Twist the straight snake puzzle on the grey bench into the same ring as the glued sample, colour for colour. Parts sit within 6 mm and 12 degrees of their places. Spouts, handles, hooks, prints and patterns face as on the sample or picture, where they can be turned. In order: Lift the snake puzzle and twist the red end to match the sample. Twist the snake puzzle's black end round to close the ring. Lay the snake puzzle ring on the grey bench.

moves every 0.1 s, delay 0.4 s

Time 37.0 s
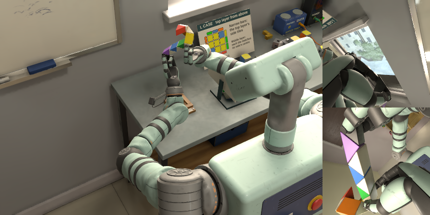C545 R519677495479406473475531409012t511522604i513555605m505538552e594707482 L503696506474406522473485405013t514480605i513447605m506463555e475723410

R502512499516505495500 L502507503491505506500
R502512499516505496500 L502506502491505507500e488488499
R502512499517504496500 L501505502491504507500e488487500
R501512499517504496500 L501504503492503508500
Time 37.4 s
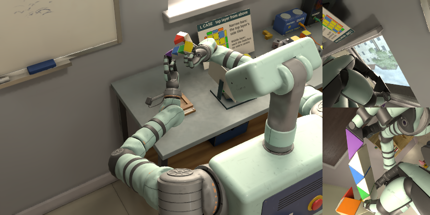C545 R520683495468417455470554421012t511522604i513555605m505538552e598704484 L504700509483409539465469412013t513480605i513447605m506463554e470720408

R501512499516504496500 L501503502493503508500
R501510499513503497500t503512497 L500502502494502507500
R500507499510502498500 L500501501496501506500
R498503500505504499500 L498502501499497506500
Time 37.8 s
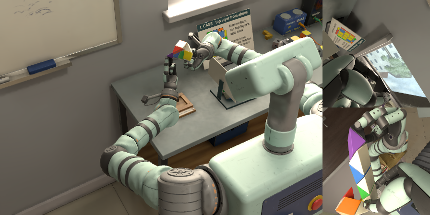C545 R520689495461430440469571437012t511522604i513555605m505538552e601701486 L505704511494414550464455418013t513480604i513447606m506463554e466717407

R496499502499507499500 L497503503502492507500
R494498504496508499500 L497503505504488509500
R493499504495508499500 L497503506504487510500
R493499504494508500500 L496502506504487511500
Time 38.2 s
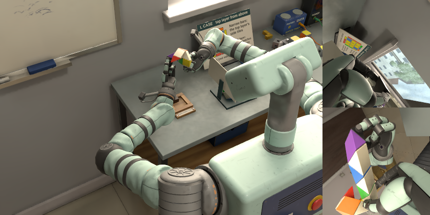C545 R520695496455443431469582452013t512522605i513555605m505538552e603698487 L505706513504417556467446423013t513480604i513447606m506463554e463713407

R493499503494508500500 L497501505504487512500
R494498503494507499500 L497501504504487512500
R495497503493506499500 L497500503503487511500
R494495503493506499500 L498499503503486511500
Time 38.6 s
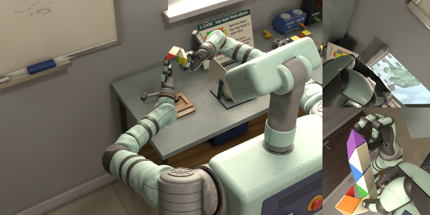C545 R516695499446439442464579451013t513522605i512555605m505538552e606702486 L504708516507415552492447415013t514480605i513447605m506463554e468717409

R495495503493506499500 L498499502503487512500t498487497m500499499
R496494503493506500500 L497498501502487512500
R495494502492506500500 L498497501502487512500e511499507
R495493502492505499500 L499496501503488512500
